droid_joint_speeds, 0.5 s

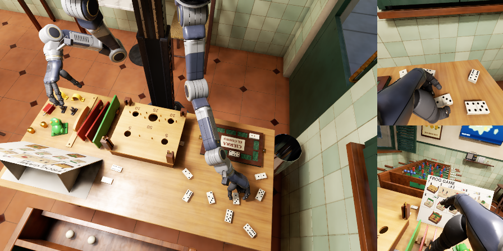R joints 14 -13 41 138 57 -91 -11, 330 -271 1054, 30 40 -87, 95 -23 22, 96, tips 15 -12 123, 21 106 124, 4 106 125, -13 107 122, -28 104 102. L joints 15 37 8 38 -48 -43 111, 633 472 810, 54 4 -84, 8 -100 1, 26, tips 15 -18 124, 15 -75 125, 6 -43 74, -10 -40 66, -21 -39 59. Torso joints 671. Base. Camera 833 253 1789, -48 -3 -88, -9 100 2

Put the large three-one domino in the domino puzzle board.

[0.00, 0.00, 0.00, 0.00, 0.00, 0.00, 0.00, 0.00, 0.000, 0.000, 0.000, 0.000, 0.000, 0.000, 0.000, 0.000, 0.000, 0.000, 0.000, 0.000, 0.000, 0.000, 0.000, 0.01, 0.01, -0.03, -0.11, -0.09, 0.06, 0.12, 0.82, 0.000, -0.013, 0.000, 0.000, 0.014, 0.000, 0.000, 0.000, 0.000, 0.000, 0.000, 0.000, 0.000, 0.000, 0.000, 0.000, 0.000, 0.000, 0.000]
